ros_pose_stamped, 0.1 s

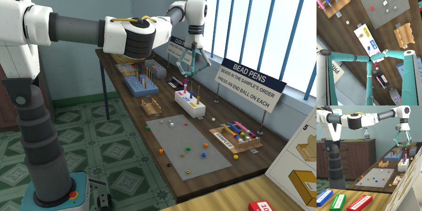R 693 24 142, 0 0 -100, -62 78 0, 6, tips 0 -7 166, 10 6 167, -9 6 167. Base. Camera 332 -883 506, 19 87 -46, 98 -22 0
pose: {position: {x: 0.6930, y: 0.0236, z: 0.1420}, orientation: {x: -0.329, y: 0.944, z: -0.001, w: 0.001}}
gripper: {position: 0.0061}
thumb: {thumb_x: 0.0000, thumb_y: -0.0068, thumb_z: 0.1663}
index: {index_x: 0.0095, index_y: 0.0055, index_z: 0.1673}
middle: {middle_x: -0.0090, middle_y: 0.0055, middle_z: 0.1674}
base: {forward: 0.0000, left: 0.0000, turn_left: 0.000}

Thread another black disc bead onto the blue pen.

pose: {position: {x: 0.6929, y: 0.0208, z: 0.1288}, orientation: {x: -0.329, y: 0.944, z: -0.001, w: 0.000}}
gripper: {position: 0.0028}
thumb: {thumb_x: 0.0000, thumb_y: 0.0063, thumb_z: 0.1574}
index: {index_x: -0.0060, index_y: -0.0040, index_z: 0.1569}
middle: {middle_x: 0.0075, middle_y: -0.0050, middle_z: 0.1559}
